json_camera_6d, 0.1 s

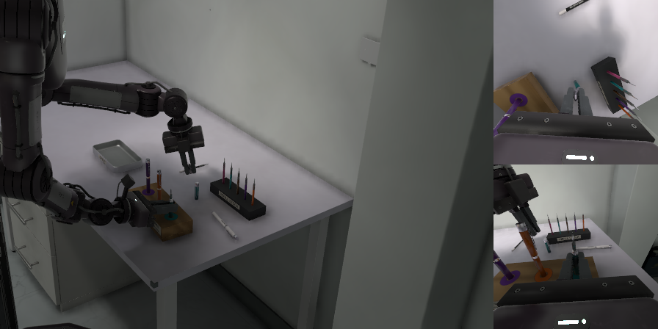R -200 111 1683, 81 -3 59, 54 44 -72, 9. L -162 13 1822, 15 87 47, 98 -18 1, 9. Base. Camera 998, 6 -87 -48
{"right": {"position": [-0.200, 0.111, 1.683], "rotation": [0.235, -0.898, -0.371, 0.538, 0.438, -0.721], "gripper": 0.009}, "left": {"position": [-0.162, 0.013, 1.822], "rotation": [-0.093, -0.465, 0.880, 0.984, -0.179, 0.009], "gripper": 0.009}, "base": [0.000, 0.000, 0.000]}

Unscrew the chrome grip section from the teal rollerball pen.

{"right": {"position": [-0.201, 0.110, 1.684], "rotation": [0.236, -0.897, -0.373, 0.539, 0.441, -0.718], "gripper": 0.000}, "left": {"position": [-0.193, 0.037, 1.857], "rotation": [-0.120, -0.481, 0.869, 0.993, -0.076, 0.095], "gripper": 0.000}, "base": [0.000, 0.000, 0.000]}
